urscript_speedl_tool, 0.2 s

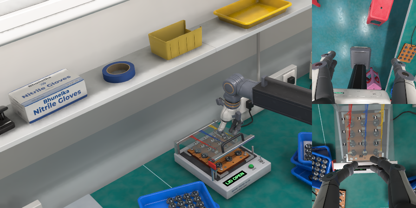R 160 1140 1565, -10 99 13, 80 0 60, 27, tips 0 -23 146, 12 22 147, -12 22 147. L 337 896 669, 0 100 0, -60 0 80, 126, tips 0 75 145, 12 -74 147, -12 -74 147. Camera 1350, -6 53 85, 99 11 0

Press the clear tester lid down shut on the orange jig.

speedl(in_tool([-0.072, -0.003, 0.112, 0.02, -0.23, 0.00]), a=5) # right
rq_move(199) # right
set_thumb([0.000, 0.000, 0.000]) # right
set_index([0.000, 0.000, 0.000]) # right
set_middle([0.000, 0.000, 0.000]) # right
speedl(in_tool([0.000, 0.000, 0.000, 0.00, 0.00, 0.00]), a=5) # left
rq_move(0) # left
set_thumb([0.000, 0.000, 0.000]) # left
set_index([0.000, 0.000, 0.000]) # left
set_middle([0.000, 0.000, 0.000]) # left
